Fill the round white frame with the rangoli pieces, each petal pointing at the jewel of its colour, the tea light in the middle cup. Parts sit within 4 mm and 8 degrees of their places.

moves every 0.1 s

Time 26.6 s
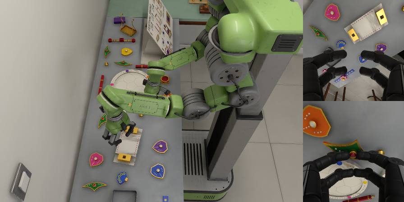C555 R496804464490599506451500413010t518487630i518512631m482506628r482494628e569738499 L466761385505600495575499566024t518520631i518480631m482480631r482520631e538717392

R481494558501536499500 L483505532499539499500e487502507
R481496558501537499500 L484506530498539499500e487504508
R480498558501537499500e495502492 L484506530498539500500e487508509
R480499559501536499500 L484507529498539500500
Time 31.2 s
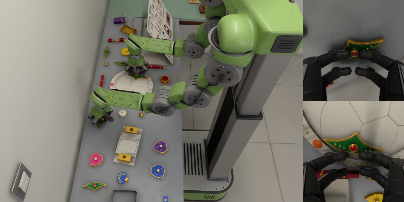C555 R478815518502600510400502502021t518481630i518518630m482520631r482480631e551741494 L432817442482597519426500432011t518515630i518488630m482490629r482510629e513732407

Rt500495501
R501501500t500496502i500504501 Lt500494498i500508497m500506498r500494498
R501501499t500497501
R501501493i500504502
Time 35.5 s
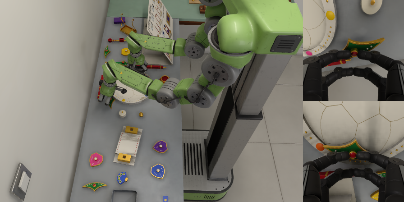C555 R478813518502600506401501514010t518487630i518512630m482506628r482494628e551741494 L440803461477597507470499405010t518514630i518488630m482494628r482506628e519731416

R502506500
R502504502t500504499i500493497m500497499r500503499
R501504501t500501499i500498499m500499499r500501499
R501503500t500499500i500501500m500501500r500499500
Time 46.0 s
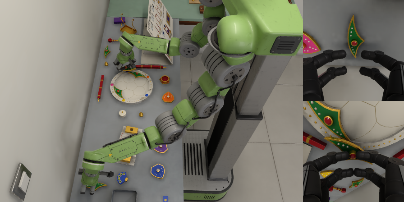C555 R460806519484596521419500441010t518486631i518512630m482507628r482493629e545740495 L429807352474597501497500400025t518520631i518479631m482480630r482520631e516733379

R516498448498489500500i500492496m500497498r500503498
R516500448498489500500t500505497m500496498r500503498
R515501448499488500500
R515500448499489500500
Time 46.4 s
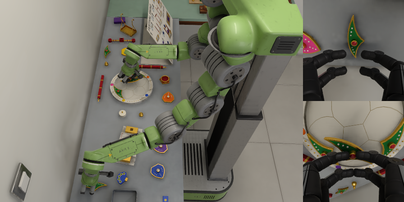C555 R466806497481597517430499429010t518486630i518512630m482506628r482494628e554741492 L429807352474597501497500400025t518520631i518479631m482480630r482520631e516733379

R515500450498490500500
R514500453498491500500
R512501462499493499500
R509501471499496500500
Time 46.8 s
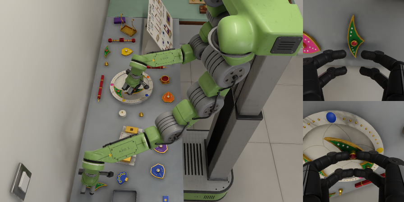C555 R472806479480597514438499421010t518487630i518512630m482506628r482494628e558741492 L429807352474597501497500400025t518520631i518479631m482480630r482520631e516733379

R505504483499498500500
R503506492t500503499i500494497m500499500r500501500
R501504497t500502499i500496498m500502501r500498501
hold
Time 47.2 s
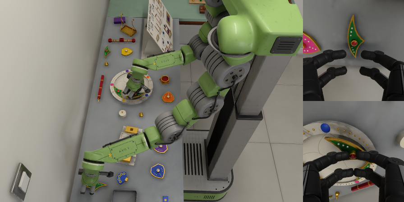C555 R472808475480597514439498421010t518486631i518512630m482507629r482493629e558741492 L429808352474597501497500400025t518520631i518479631m482480630r482520631e516733379

R501500501r500499500
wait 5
R501500501
hold
hold
R501499501
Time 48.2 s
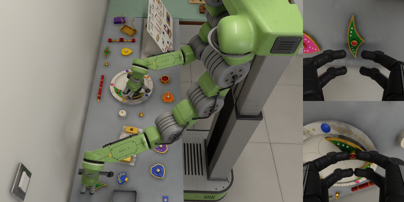C555 R473809475480597513439498421010t518486631i518512630m482508629r482492629e558741492 L429808352474597501497500400025t518520631i518479631m482480630r482520631e516733379

R500501501 L501503500
R499504502501500499500 L501510500500501500500
R500506502 L500515501
R500507501 L500517501
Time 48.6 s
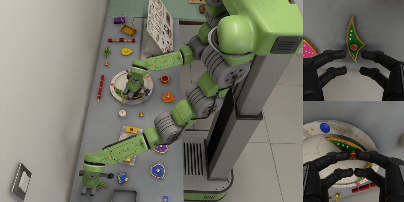C555 R472811476481597514439500421010t518486631i518512630m482508629r482492629e557741492 L429812352475597502496501400025t518520631i518479631m482480630r482520631e515733378

R500506500 L501514501t500495500i500505500m500505500r500495500
R501506498 L502510501499500501500
R503505498 L501506501i500505500r500495500
R502503499 L501503501t500497500i500505500m500505500r500495500
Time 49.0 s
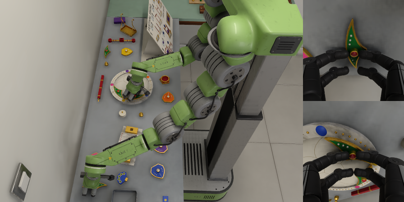C555 R472813475481597514439500421010t518486630i518512630m482508629r482492629e557742492 L429817352474597501496500400016t518516631i518484631m482484630r482515631e514733378

R501502500t500501499i500498499 L501501500i500505500m500505500r500495500
R501503501t500500501i500500501 Lt500497500i500505500m500505500r500495500
Rt500499500i500501500m500501500r500499500 Lt500501499i500502499m500501499r500499499
Rt500499500i500502500m500502500r500498500 Lt500499498i500504497m500502498r500497497
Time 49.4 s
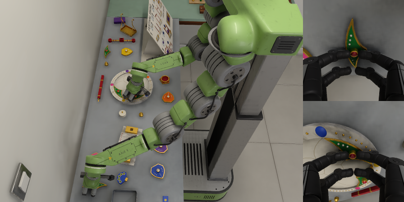C555 R472814475481597514439499421013t518485631i518513631m482509629r482492629e557742492 L429817352474597501496500400012t518515630i518487630m482489630r482511630e514733378

Rt500498499i500503499m500503500r500497500 Lt500497497i500507496m500505496r500495496
Rt500497500i500503500m500504500r500496500 Lt500496498r500494497
Rt500494500i500507500m500509501r500490501 Lt500495498i500508497m500506498r500495498
Rt500496500m500509501 Lt500494498r500496499
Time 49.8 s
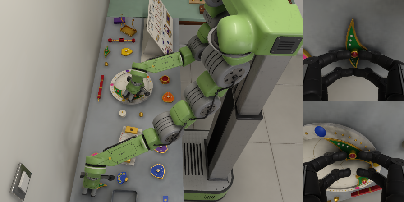C555 R472814475481597514439500421022t518480631i518518630m482515629r482485629e557742492 L429817352474597501496500400010t518514629i518488630m482493627r482506627e514733378

Rt500498500i500504500m500507501r500493501 Lt500496500i500505499m500501501r500499501
Rm500504501r500496501 Lt500498500i500503499m500498501r500501501
R501499500 L501499501t500497499i500504498m500499500
R501493500 L501493501i500506498m500501500r500499500
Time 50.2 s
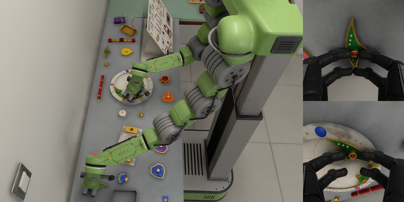C555 R472814475481597514439500421025t518479631i518520630m482520630r482480630e557742492 L429817352474597501496500400011t518514630i518488630m482492628r482507629e514733378

R500484501500499501500 L501486502500502500500i500505498m500501500r500499500
R496471502501496501500e500493500 L504477506500506500500t500498499i500504498m500500501r500501500
R492461503502493502500e497491499 L509472514500511500500m500499500r500501500e514505507
R482457504502490503500 L517472526500519500500t500497499i500505498
